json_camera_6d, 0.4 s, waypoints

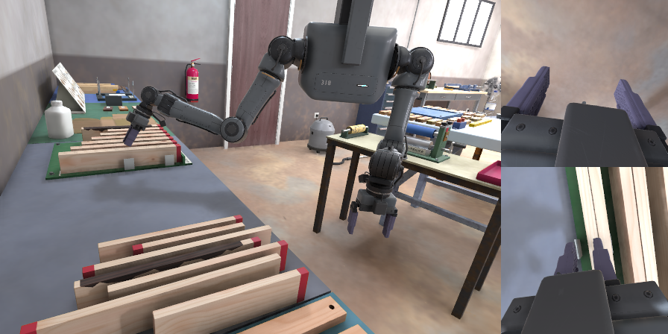R -499 -104 1206, -50 86 8, -47 -35 81, 25. L 352 189 884, -7 93 35, -99 -9 4, 94. Base. Camera 489, 7 -93 -35
{"right": {"position": [-0.499, -0.104, 1.206], "rotation": [-0.727, -0.366, -0.581, -0.469, -0.352, 0.810], "gripper": 0.025}, "left": {"position": [0.352, 0.189, 0.884], "rotation": [-0.069, 0.350, -0.934, -0.995, -0.092, 0.039], "gripper": 0.094}, "base": [0.000, 0.000, 0.000]}

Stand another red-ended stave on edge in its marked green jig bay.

{"right": {"position": [-0.391, -0.057, 1.093], "rotation": [-0.728, -0.366, -0.580, -0.469, -0.350, 0.811], "gripper": 0.025}, "left": {"position": [0.352, 0.189, 0.883], "rotation": [-0.069, 0.349, -0.934, -0.995, -0.092, 0.039], "gripper": 0.094}, "base": [0.000, 0.000, 0.000]}
